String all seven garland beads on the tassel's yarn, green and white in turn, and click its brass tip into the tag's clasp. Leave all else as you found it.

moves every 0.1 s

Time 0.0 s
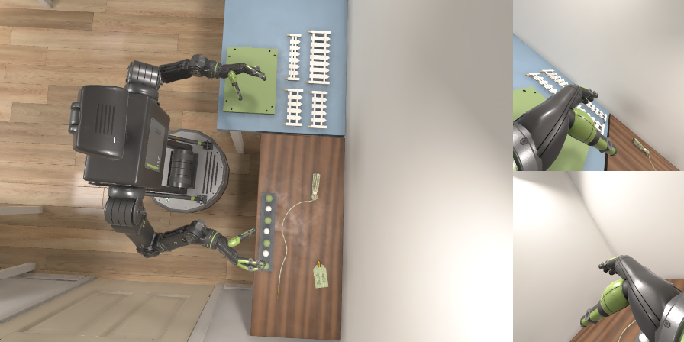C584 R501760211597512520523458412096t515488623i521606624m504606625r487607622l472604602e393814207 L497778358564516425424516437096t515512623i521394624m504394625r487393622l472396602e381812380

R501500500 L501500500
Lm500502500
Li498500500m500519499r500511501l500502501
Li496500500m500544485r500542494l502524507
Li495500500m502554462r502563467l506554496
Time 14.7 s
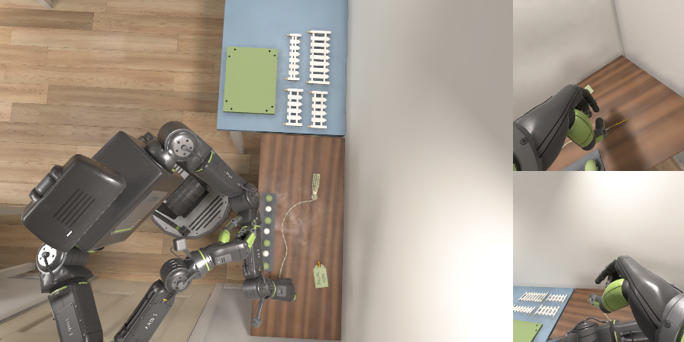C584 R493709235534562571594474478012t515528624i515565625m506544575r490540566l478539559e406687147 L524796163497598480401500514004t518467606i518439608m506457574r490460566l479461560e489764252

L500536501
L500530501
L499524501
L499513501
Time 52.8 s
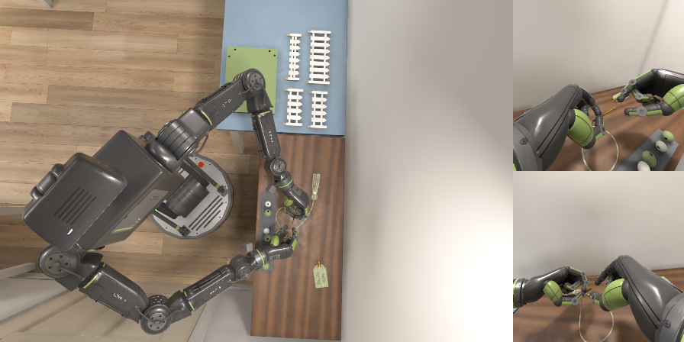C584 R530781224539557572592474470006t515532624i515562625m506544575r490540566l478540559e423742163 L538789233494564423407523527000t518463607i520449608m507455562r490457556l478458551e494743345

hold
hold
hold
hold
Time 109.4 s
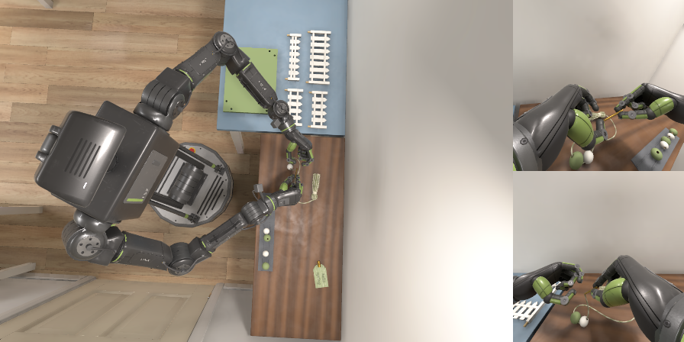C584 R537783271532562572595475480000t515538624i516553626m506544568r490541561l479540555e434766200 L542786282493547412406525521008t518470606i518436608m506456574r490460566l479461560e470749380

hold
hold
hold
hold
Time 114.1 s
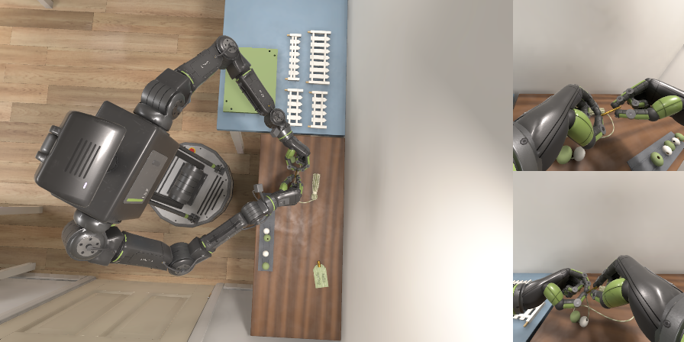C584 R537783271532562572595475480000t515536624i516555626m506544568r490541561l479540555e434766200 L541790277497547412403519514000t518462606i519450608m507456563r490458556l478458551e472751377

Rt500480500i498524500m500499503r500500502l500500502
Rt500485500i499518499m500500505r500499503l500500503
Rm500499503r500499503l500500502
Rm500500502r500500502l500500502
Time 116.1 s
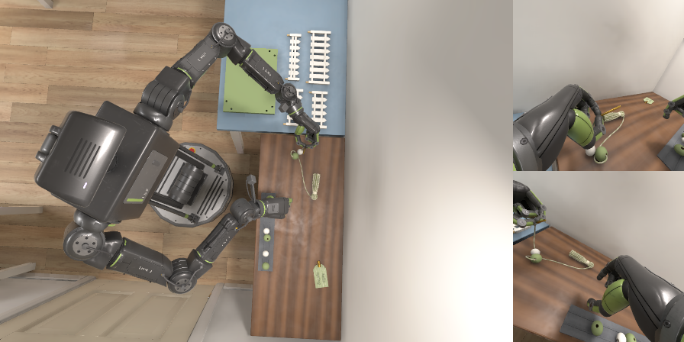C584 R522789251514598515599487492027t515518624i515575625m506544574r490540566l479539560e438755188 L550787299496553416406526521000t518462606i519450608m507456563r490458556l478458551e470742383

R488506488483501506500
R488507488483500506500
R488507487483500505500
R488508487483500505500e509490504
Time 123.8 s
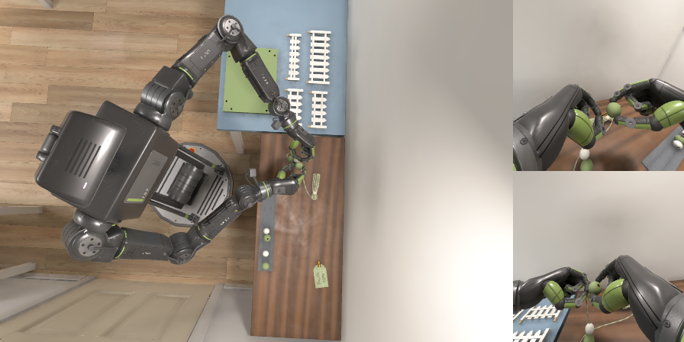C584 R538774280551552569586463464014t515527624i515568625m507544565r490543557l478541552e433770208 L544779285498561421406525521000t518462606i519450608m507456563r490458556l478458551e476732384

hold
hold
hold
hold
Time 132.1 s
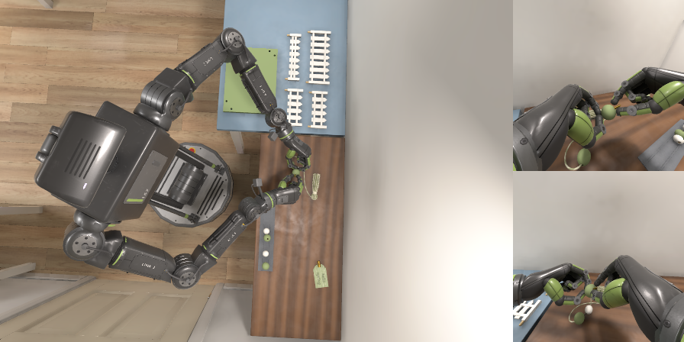C584 R536782272534568565594474478000t515536624i516558625m506544575r491540566l479539560e441754192 L542789278498561421406525521000t519462606i520448609m507455563r490457556l478458551e477742379

Rt500504500
R498499499t500504500i500496500
Rt501500500i500496500
Rt501503499i501497499m500500499
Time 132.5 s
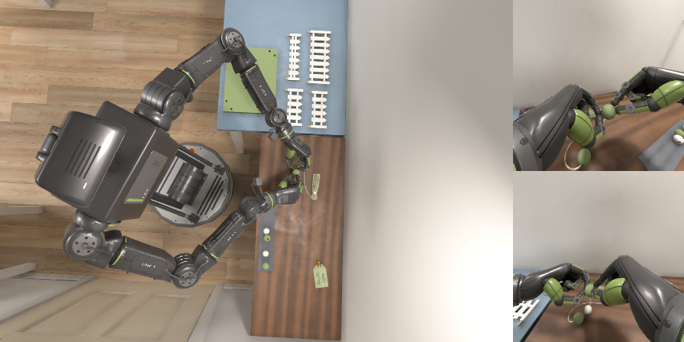C584 R536782272534568565594474478000t515538625i516555626m506544575r491540566l479539560e441754192 L542789278498561421406525521000t519462606i520448609m507455563r490457556l478458551e477742379

Rm500500497r499501498l500500498
Rt500507498i500497499
Rt500506499m500500497r500500497l500500497
Rt500505499m500500498r500500498l500501498
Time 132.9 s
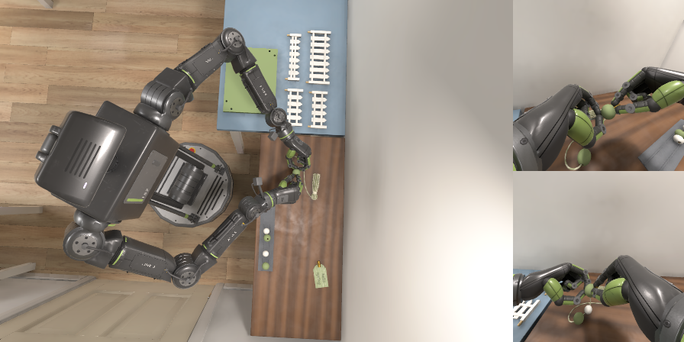C584 R536782272534568565594474478000t515540624i516555626m506544571r490540564l478539557e441755193 L542789278498561421406525521000t519462606i520448609m507455563r490457556l478458551e477742379

hold
hold
Rt501505498i501494498m500500498r500501499l501500499 Lt500498499i500503498
Rr500501498 Lt501500500i500501500
Rm500500498l500500499 Lt500502500i500498500
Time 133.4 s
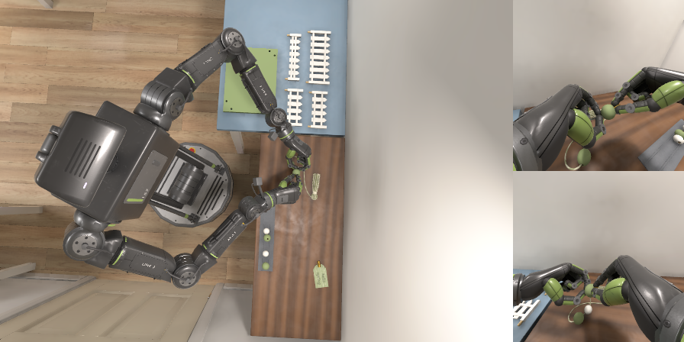C584 R536782272534568565594474478000t515540624i516555626m507544569r490541561l479540556e441755193 L542789278498561421406525521000t519462607i519448609m507455563r490457556l478458551e477742379

Rl500500499 Lt500505500i500495500
Rr500500499 Lt500510501i499487500m500501503r500501502l500501501
Lt499510501i499490499m500501506r500502504l500500503
Lt499506501m500500506r500501503l500501503
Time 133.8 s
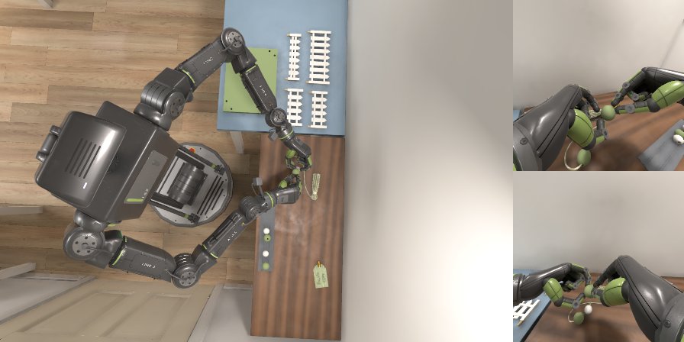C584 R536782272534568565594474478000t514540624i516555626m507544568r490541560l478540555e441755193 L542789278498561421406525521010t519471607i519437608m507456566r490458558l478459552e477742379

Lt499499499i499499500m500500506r500501506l501502506
Li499500500m500501505
Lt500497499m500501504r500501505l500500503
L499497502496501501500r500500502l500500502
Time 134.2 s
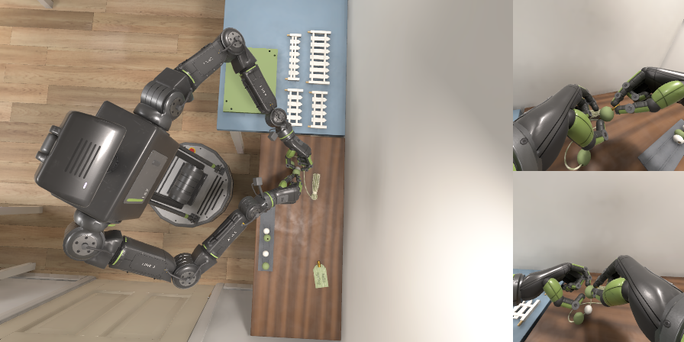C584 R536782272534568565594474478000t514540624i516555626m507544568r490541560l478540555e441755193 L542789278498561421406525521009t518470606i518436608m507456573r490460564l478461558e477742379

L499495505489503503500r500500502
L499495509485505503500e478530497
L499494511483505503500e478531494
L498495509487503503500e486522494
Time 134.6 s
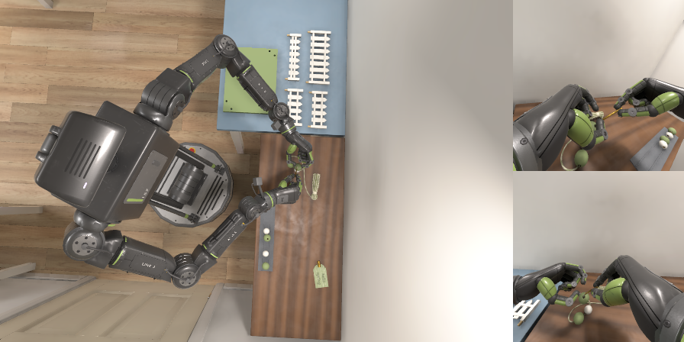C584 R536782272534568565594474478000t514540624i516555626m507544568r490541560l478540555e441754193 L542786281491543410406526522008t518469606i518436608m507456574r490460566l478461559e469752378

hold
L499498499499501500500
L499498499
hold
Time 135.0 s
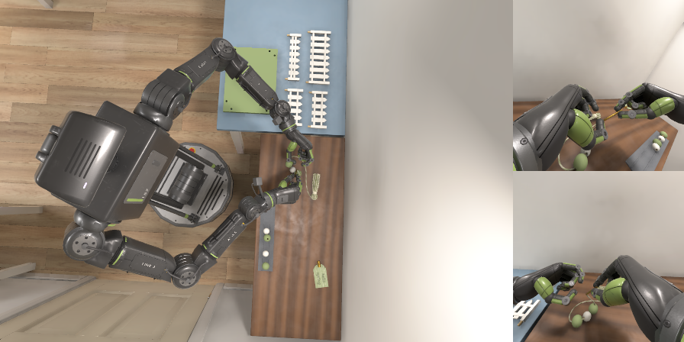C584 R536782272534568565594474478000t514540624i516555626m507544568r490541560l478540555e441755193 L542786282489538408406526522008t518469606i518436608m507456574r490460566l478461559e468755377

hold
hold
hold
hold
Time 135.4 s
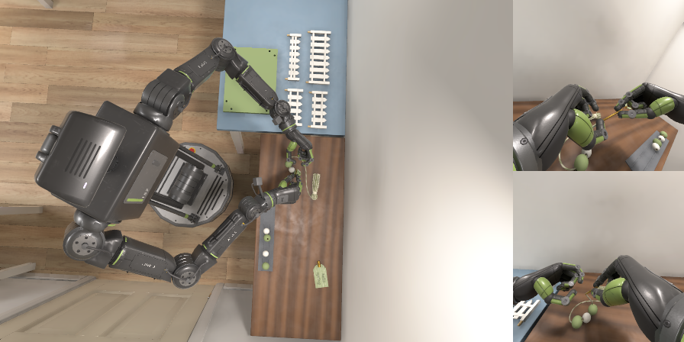C584 R536782272534568565594474478000t514540624i516555626m507544568r490541560l478540555e441755193 L542786282489538408406526522008t518469606i518436608m507456574r490460566l478461559e468755377

hold
hold
hold
hold
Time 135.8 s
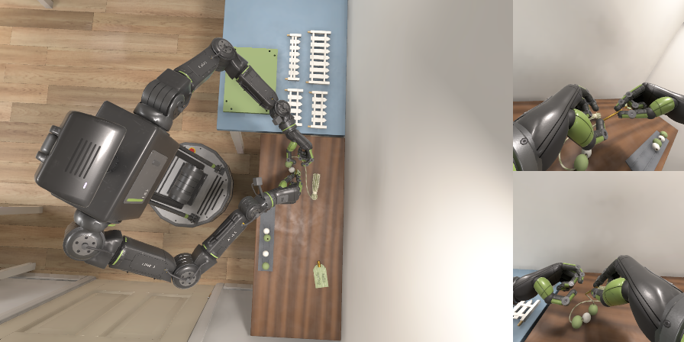C584 R536782272534568565594474478000t514540624i516555626m507544568r490541560l478540555e441755193 L542786282489538408406526522008t518469606i518436608m507456574r490460566l478461559e468755377

hold
hold
hold
L499504493500498502500t500499500
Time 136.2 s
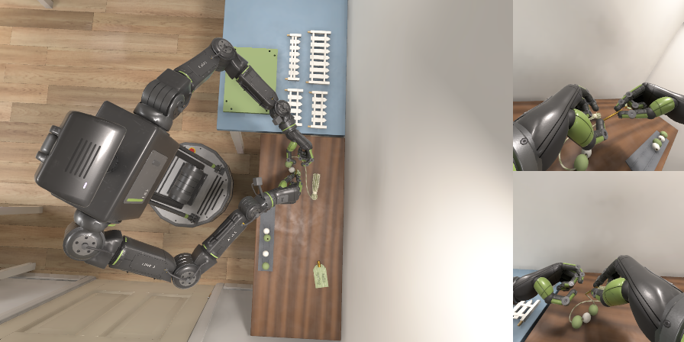C584 R536782272534568565594474478000t514540624i516555626m507544568r490541560l478540555e441755193 L542786282489538408406526522008t518469606i518436608m507456574r490460566l478461559e468755377

L499508486500496504500t500498499i500503499m500500499r500500499l501500499
L498507485500495505500t500498500i500502500m500500501r500500499l501500500
L497504488500496504500t500499499i500502499m499500500
L497502494500498502500t500501500i500500501m500500501r500500501
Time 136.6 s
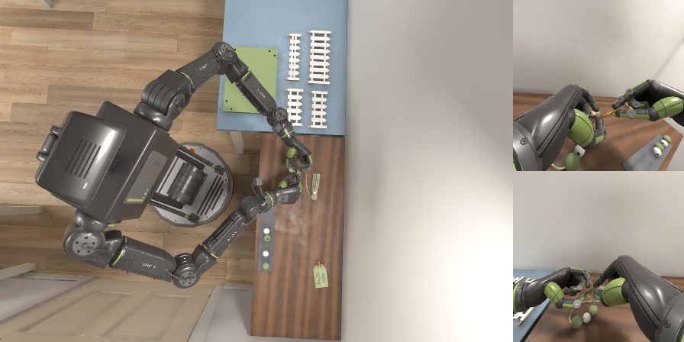C584 R536782272534568565594474478000t514540624i516555626m507544568r490541560l478540555e441755193 L542789277492538408403519516005t518468606i518438607m506457574r490460565l479461559e469757375

L498500498500499501500t500499499i500502499m500500499r500500499
Lm500500497r500500497l500500498
Lt500500501i500501500m500500501r500500501l500500501
Li500499501r500500501l500500501
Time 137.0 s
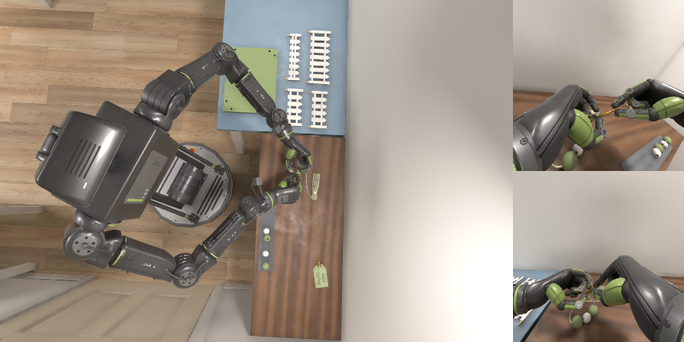C584 R536782272534568565594474478000t514540624i516555626m507544568r490541560l478540555e441755193 L541789276492537408403518515004t518467605i518440607m506457572r490460564l479461558e469757375

Lr500500502
Lt500496500i501505500
Lt500495500
hold
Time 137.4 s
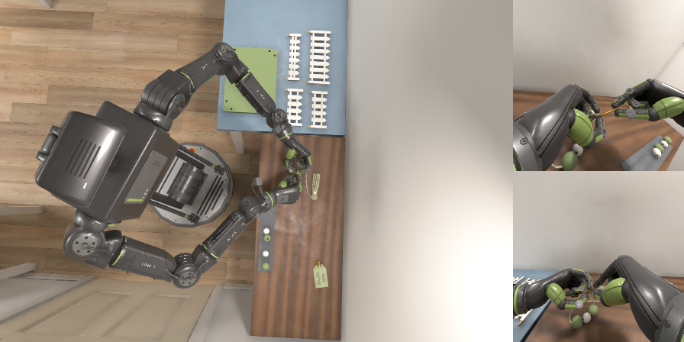C584 R536782272534568565594474478000t514540624i516555626m507544568r490541560l478540555e441755193 L541789276492537408403518515000t518465606i519443608m506457574r490460566l479461560e469757375

Li500505500
Li500505500
Lt500504500
Lt500499498i500502498m500500499r500500499l500500499
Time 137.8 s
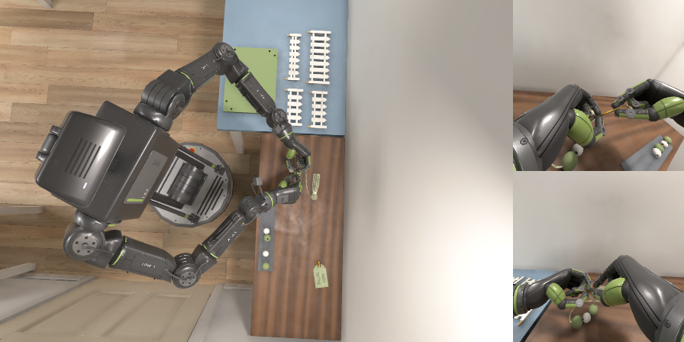C584 R536782272534568565594474478000t514540624i516555626m507544568r490541560l478540555e441755193 L542789276492537408403518515000t518464607i519447608m507457574r490460566l479461560e469757375

Lt501494496i501504496m500500497r500500497l500500497
Lt501491495i502506495
Lm500500497r500500497l501499497
Li501507497m500500497r500500497l501499498
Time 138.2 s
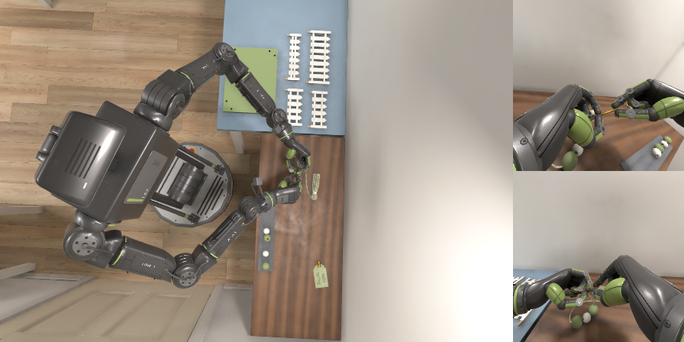C584 R536782272534568565594474478000t514539624i516554626m507544568r490541560l478540555e441755193 L542789276492537408403518515000t518462604i521448606m507457571r490460563l479460557e469757375

Rt502505499m500500499 Lt500494498m500500497r500500497l501499498
Lm500500497r500500497l500500498
Lt501493497i499508495m500500497r500500497l500500498
Lt501492497m500500497l500500498
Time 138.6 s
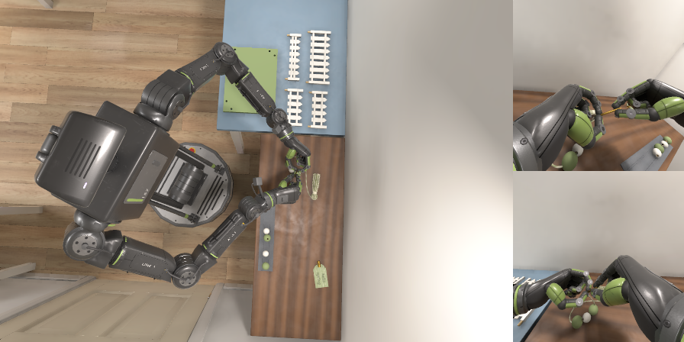C584 R536782272534568565594474478000t515539625i516554625m507544567r490541560l478540555e441755193 L542789276492538408403518515000t518462605i521449607m507457567r490460559l479460554e469757375

Lm500500497r500499498l500499498
hold
Lm500499498r500499498l500499498
hold
hold
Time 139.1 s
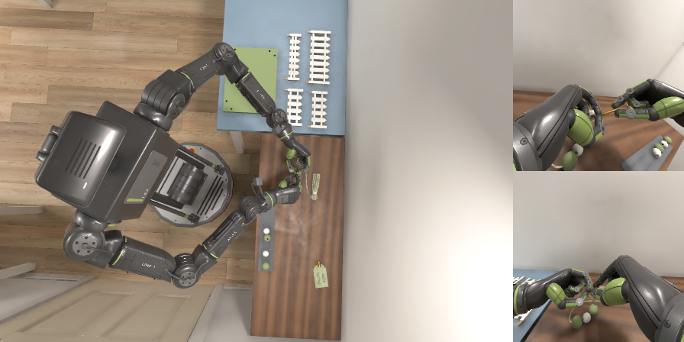C584 R536782272534568565594474478000t515539625i516554625m507544567r490541560l478540555e441755193 L542789276492538408403518515000t518462606i520449607m507456564r490459556l478458551e469757375

Rt501503499i500498499 Lm500499499r499498499
Rt500501500i500499500
Rt500498500i500502500
Rt500496500i499504500
